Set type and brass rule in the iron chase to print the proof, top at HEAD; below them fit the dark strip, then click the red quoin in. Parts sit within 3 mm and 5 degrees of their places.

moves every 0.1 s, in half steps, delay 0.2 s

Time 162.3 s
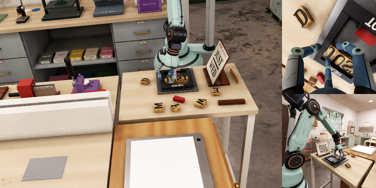C534 R513718605474596498596526502051t500466646i530515646m469515646e530605675

hold
Rm501498500
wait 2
R500484500499502498500
R503464501499506498500t500494500i505503500m495503500
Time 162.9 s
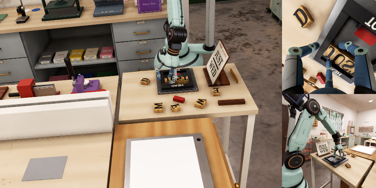C534 R513718605474596498596526502060t500462646i533519647m467519647e530605675

R521444504497516497500t500482500i515509500m485509500
R544432504493526494500t500471500i525515500m475514500
R567426507490536493500t500464500i532518500m468518500
R584428511490540492500t500467497i531518496m469518496
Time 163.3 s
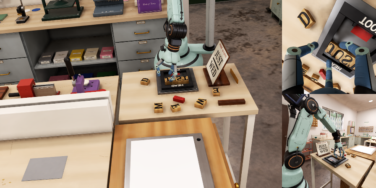C534 R515711605475597498597525496071t500456647i537521647m463522647e531604679

R592430509491542491500
R594430508491546489500m490506496
R594432508491546489500t500496498
R596434509492548488500
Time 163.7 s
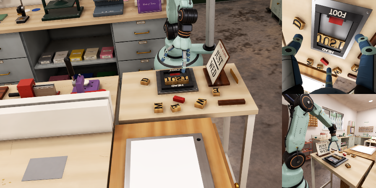C534 R532695607479598497593519467142t500416645i573542645m427542645e532601688

R598436508492550488500
R599438506492550488500
R601440505492554488500
R603446504491556489500
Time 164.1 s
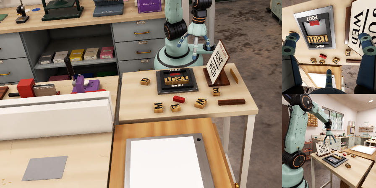C534 R552680609486599497576509435142t500412643i576544643m424544643e531601690

R606454502491560489500
R612460500491566489500
R616472498492570488500
R615486497492570488500
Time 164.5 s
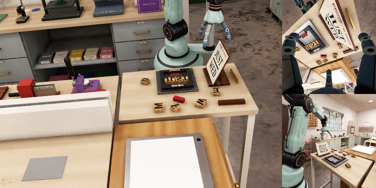C534 R575668610491599495543499410142t500412643i576544643m424544643e534602687

R615502497492570488500
R617516496493572490500
R614534495494570492500
R605554494496568491500
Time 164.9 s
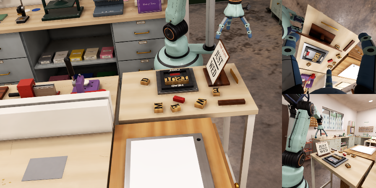C534 R599664610495600492491492401142t500412643i576544643m424544643e544604679

R580578497500572489500
R551598497502580486500
R514610498507582481500
R483612501508580479500
